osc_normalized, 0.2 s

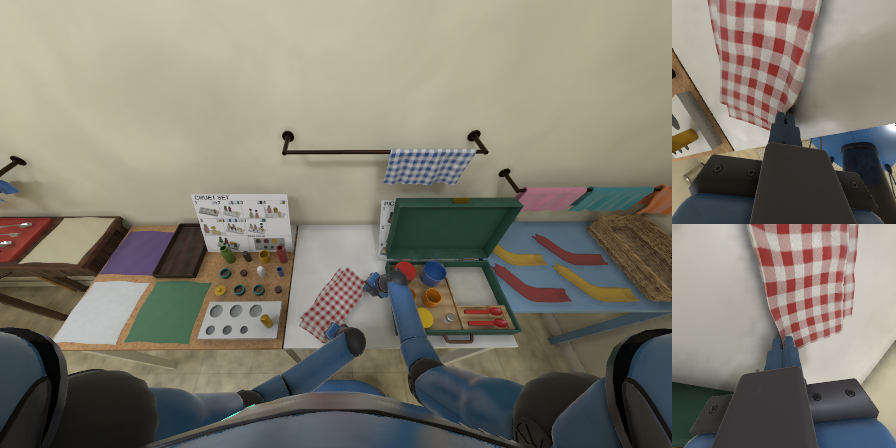R 542 -136 25, 27 33 -90, 57 70 43, 5. L 351 22 24, 27 33 -91, -58 -70 -42, 2. Base. Head 0 50. Camera 152 0 962, 62 0 -78, 0 -100 0

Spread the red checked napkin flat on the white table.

[-0.002, -0.003, 0.012, 0.000, 0.000, 0.000, 0.54, -0.005, -0.006, 0.012, 0.000, 0.000, 0.000, 0.50, 0.000, 0.000, 0.000, 0.000, 0.000]
